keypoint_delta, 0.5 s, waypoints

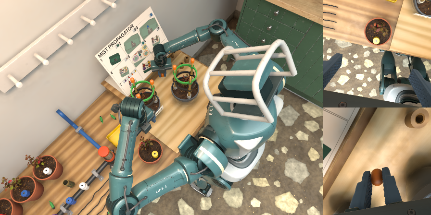R -76 1147 770, 0 100 0, 99 0 13, 18. L -131 836 306, 0 100 0, 64 0 77, 110. Base. Camera 1258, -6 90 43, 100 7 0

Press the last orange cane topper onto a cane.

R574324478519501501483501496 L500500500
